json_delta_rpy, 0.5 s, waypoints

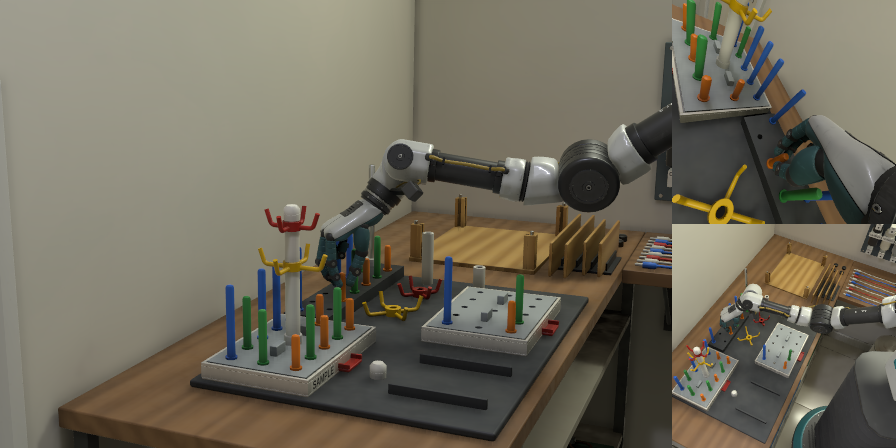R 646 -375 74, 5 2 -100, 96 26 5, 7, tips 15 35 125, 24 57 126, 6 58 126, -10 40 66, -22 39 60. Base. Camera 678 1271 541, -1 -98 -22, -100 1 0

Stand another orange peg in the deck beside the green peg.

{"arm": {"position": {"x": -0.7, "y": -0.1, "z": 18.5}, "rotation": {"roll": -0.1, "pitch": 0.2, "yaw": 0.5}, "grip": 0.00, "thumb": {"thumb_x": 1.2, "thumb_y": 16.9, "thumb_z": -6.8}, "index": {"index_x": -1.9, "index_y": -9.3, "index_z": -4.1}, "middle": {"middle_x": 0.0, "middle_y": -7.4, "middle_z": -4.0}, "ring": {"ring_x": 0.0, "ring_y": 0.0, "ring_z": -4.7}, "little": {"little_x": 1.0, "little_y": 1.1, "little_z": -4.6}}, "base": {"forward": 0.1, "left": -0.8, "turn_left": 0.0}}
